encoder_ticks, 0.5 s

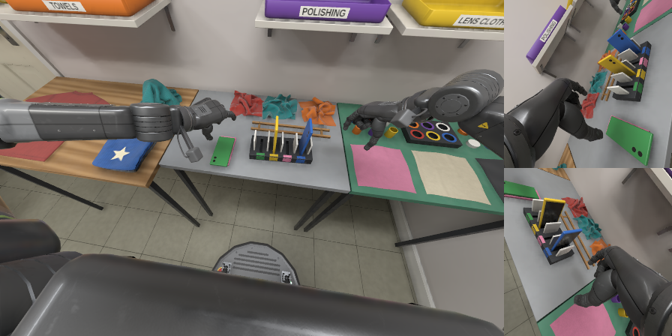R joints 78 65 -68 110 -101 62 -169, 491 -253 171, 0 0 -100, 83 55 0, 50, tips 15 2 125, 15 91 126, 7 44 74, -10 41 66, -21 39 60. L joints 111 63 -119 130 29 -36 53, 472 163 172, 44 -2 -90, -65 68 -33, 57, tips 15 2 124, 15 -95 125, 6 -43 74, -10 -41 66, -22 -39 59. Torso joints 261. Base. Head 8 54. Camera 96 10 556, 53 8 -85, 14 -99 -1
2931,2791,1271,3299,904,2755,120,50,15,2,125,15,91,126,7,44,74,-10,41,66,-21,39,60,3311,2764,695,3531,2379,1635,2650,57,15,2,124,15,-95,125,6,-43,74,-10,-41,66,-22,-39,59,261,0,0,2048,2139,2663

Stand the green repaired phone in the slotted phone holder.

2931,2791,1271,3299,904,2756,120,50,15,2,125,15,91,126,7,44,74,-10,41,66,-21,39,59,3215,2812,678,3559,2142,1682,2566,56,15,2,124,15,-96,125,6,-43,74,-10,-41,65,-21,-39,59,261,0,0,2048,2138,2662
